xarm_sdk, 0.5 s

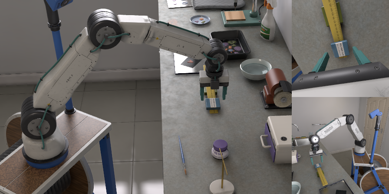R 711 470 54, -6 10 -99, 84 54 0, 76. Camera 1409 -983 1209, -47 66 -58, 84 55 -5
arm.set_servo_cartesian([711.2, 469.8, 54.4, 180.0, -6.7, 122.6])
arm.set_gripper_position(585)

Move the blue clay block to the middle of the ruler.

arm.set_servo_cartesian([711.8, 469.5, 42.4, 180.0, -6.6, 122.6])
